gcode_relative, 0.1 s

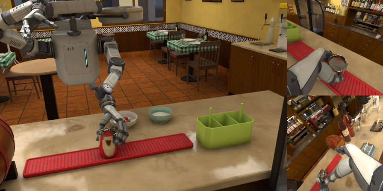R 457 -122 440, 72 50 -48, 47 -86 -19, 96, tips 15 -12 123, 21 106 124, 4 106 125, -13 107 122, -28 104 102. L 750 71 71, 58 -46 -68, -65 -76 -4, 62, tips 18 -8 125, 21 -85 125, 3 -86 126, -13 -83 121, -27 -77 110. Camera 1588 -3 559, -90 23 -36, 26 97 -3

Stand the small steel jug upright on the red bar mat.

T2 G91 G1 X0.0 Y0.0 Z0.0 A0.0 B0.0 C0.0 S72.0
T2 M100 (thumb) 0.0 5.4 -0.9
T2 M100 (index) -0.1 -3.6 0.0
T2 M100 (middle) 0.0 -3.5 0.2
T2 M100 (ring) 0.0 -3.2 0.0
T2 M100 (little) 0.0 -4.2 0.0
